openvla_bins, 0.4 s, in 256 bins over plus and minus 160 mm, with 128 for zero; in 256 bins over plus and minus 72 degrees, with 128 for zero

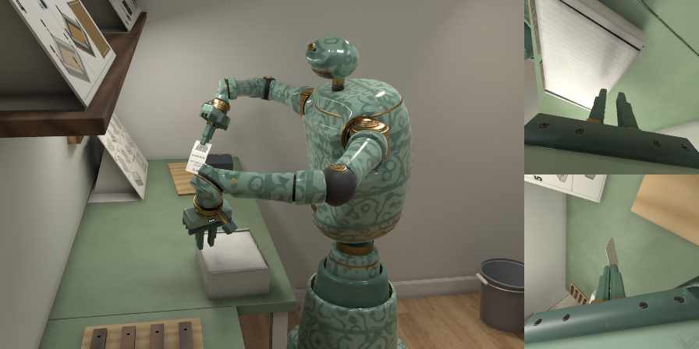R -201 -113 1964, -38 91 -15, 50 34 79, 0. L -144 173 1432, -12 74 67, -88 23 -41, 19. Base. Camera 766, 2 -94 -33

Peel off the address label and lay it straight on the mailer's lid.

133 161 49 122 152 141 0 128 128 128 128 128 128 43 128 128 128
